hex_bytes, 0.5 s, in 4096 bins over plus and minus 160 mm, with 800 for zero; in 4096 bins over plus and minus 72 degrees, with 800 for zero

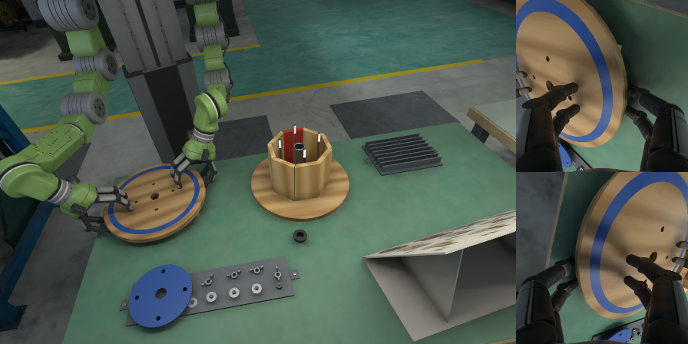R -464 620 518, 40 88 24, 76 -47 45, 70, tips 18 -43 147, 18 43 147, -18 43 147, -18 -43 147. L -266 621 637, -40 88 -24, 76 47 45, 70, tips 18 43 146, 18 -43 147, -18 -42 146, -18 42 146. Base. Camera 660, -6 68 73, 100 9 0

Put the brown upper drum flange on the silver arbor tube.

8008008008008008008638008378008007C47FF8007C380180083C8017FB80480380080080087A8007C58008008408008008418008007BF801800800800
